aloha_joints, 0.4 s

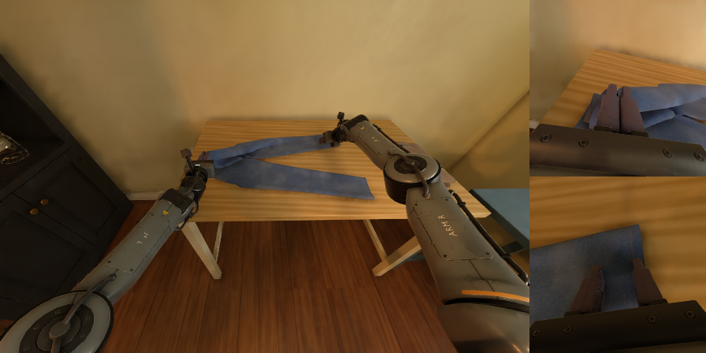R joints 95 47 -123 26 -31 15 -65, 720 -723 821, 66 -31 -69, -43 -90 0, 40. L joints 91 -8 -124 39 5 -17 -59, 827 -141 895, 87 -48 -13, -49 -87 0, 6. Torso joints 278. Base. Head -32 45. Camera 229 -43 1334, 60 -37 -71, -53 -85 0
[1.584, -0.143, -2.163, 0.678, 0.080, -0.293, -1.036, 0.07, 1.652, 0.818, -2.143, 0.454, -0.544, 0.257, -1.141, 0.43, 0.278, 0.000, 0.000, 0.000, -0.558, 0.785]

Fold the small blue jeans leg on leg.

[1.585, -0.141, -2.163, 0.682, 0.080, -0.294, -1.037, 0.08, 1.655, 0.815, -2.141, 0.466, -0.553, 0.247, -1.138, 0.32, 0.277, 0.000, 0.000, 0.000, -0.556, 0.785]
